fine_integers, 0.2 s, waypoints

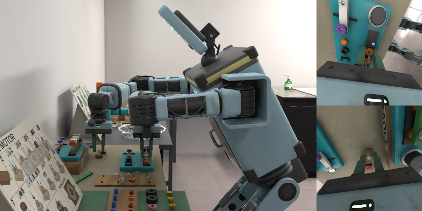R 575 -91 838, 1 -1 -100, 100 -4 1, 24. L 376 -4 842, 0 0 -100, -100 2 0, 21. Base. Camera 446 1525 1297, -8 -98 -16, -100 7 2
57536,-9081,83823,22556,21740,4,2374,37571,-380,84151,-21946,22440,-44,2149,0,0,0

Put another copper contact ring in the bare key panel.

57534,-9081,82923,22538,21742,18,0,37571,-380,83951,-21945,22439,-54,3249,-3,5,0
